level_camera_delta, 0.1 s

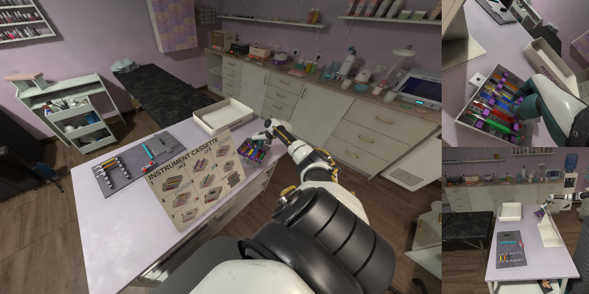R 211 653 634, 0 100 0, -80 0 60, 0, tips 16 36 124, 16 56 126, 6 45 65, -10 42 57, -22 42 52. Base. Head -40 45. Camera 712, 0 71 70, 100 0 0

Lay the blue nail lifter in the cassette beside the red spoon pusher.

R500518500501499499500t501507498i501494498m500499500r500500500l501500500 B500500500
